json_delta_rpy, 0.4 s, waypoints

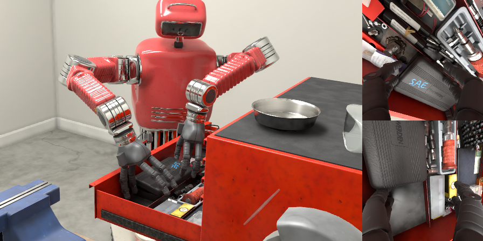R 760 -224 50, 17 39 -90, 69 60 39, 126, tips 15 -72 147, 18 74 147, -18 74 147, -18 -74 147. L 620 -87 49, 5 -18 -98, 100 -7 6, 84, tips 18 50 146, 18 -50 147, -18 -59 146, -18 53 146. Camera 1943 -449 658, -92 24 -32, 24 97 4

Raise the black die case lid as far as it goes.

{"right": {"position": {"x": -4.9, "y": 9.3, "z": -6.6}, "rotation": {"roll": 1.8, "pitch": 1.7, "yaw": -2.5}, "thumb": {"thumb_x": 14.1, "thumb_y": -8.1, "thumb_z": -5.0}, "index": {"index_x": 0.0, "index_y": -0.1, "index_z": 0.0}, "middle": {"middle_x": 0.0, "middle_y": -0.1, "middle_z": 0.0}}, "left": {"position": {"x": 5.8, "y": -6.7, "z": -1.3}, "rotation": {"roll": 0.1, "pitch": 1.1, "yaw": 3.0}, "thumb": {"thumb_x": 0.0, "thumb_y": 0.1, "thumb_z": 0.0}, "index": {"index_x": 0.0, "index_y": 0.4, "index_z": 0.2}, "middle": {"middle_x": 0.0, "middle_y": 48.8, "middle_z": -6.0}, "ring": {"ring_x": 0.0, "ring_y": -7.0, "ring_z": 2.2}}}
